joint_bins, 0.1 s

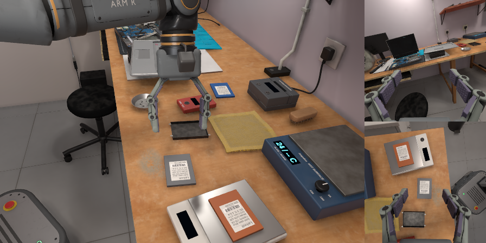R joints 12 35 72 17 -98 -58, 414 -517 139, -23 -25 -94, -74 68 0, 82. L joints -21 32 74 150 -54 37, 431 294 158, 79 -61 -7, -61 -76 -21, 106. Torso joints 793. Camera 102 -772 455, 62 49 -61, 64 -77 3

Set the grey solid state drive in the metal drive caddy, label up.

128 128 128 128 128 128 197 128 128 128 128 128 128 255 121
